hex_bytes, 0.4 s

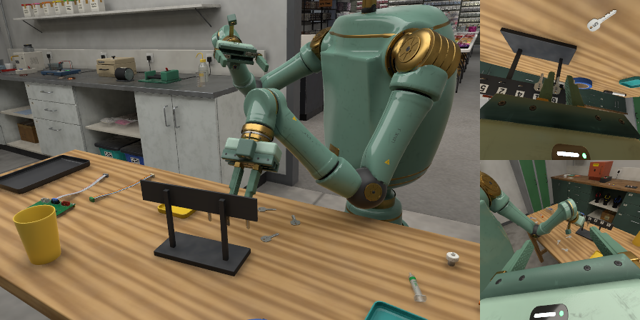R 9 109 1023, 26 27 -93, -93 -18 -32, 110. L -13 329 651, -29 76 -58, 90 1 -43, 22. Camera 436, -1 35 94, 100 4 0

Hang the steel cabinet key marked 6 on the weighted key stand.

8008008018008008000007E27EC4E08107B780ACC9
